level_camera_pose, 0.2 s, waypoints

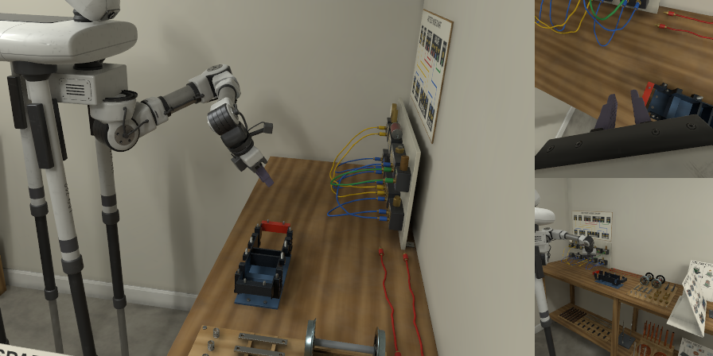R 17 521 1293, 52 82 24, 42 0 -91, 25. Base. Camera 717, 1 37 93, 100 -4 0
R504630573552582524542500409025 B500500500

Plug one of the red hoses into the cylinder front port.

B509500500
